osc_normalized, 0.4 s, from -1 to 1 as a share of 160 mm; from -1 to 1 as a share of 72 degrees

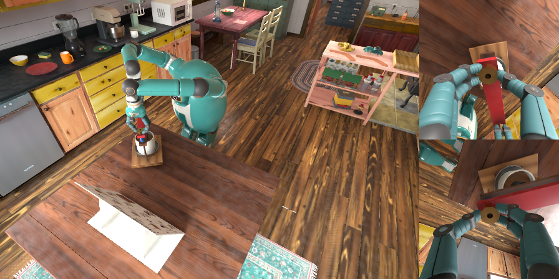R 445 57 1168, 1 1 -100, 69 72 2, 22, tips 0 -20 145, 12 18 145, -12 19 146. L 548 215 1167, 1 0 -100, 70 -72 1, 22, tips 0 20 145, 12 -19 145, -12 -19 145. Base. Camera 918 1054 1898, -53 -52 -67, -72 70 3

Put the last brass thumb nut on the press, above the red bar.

[0.005, 0.006, -0.001, 0.005, 0.010, -0.679, 0.89, 0.000, 0.000, 0.000, 0.000, 0.000, 0.000, 0.000, 0.000, 0.000, -0.002, -0.003, -0.001, 0.003, -0.001, -0.659, 0.88, 0.000, 0.000, 0.000, 0.000, 0.000, 0.000, 0.000, 0.000, 0.000, 0.000, 0.000, 0.000]
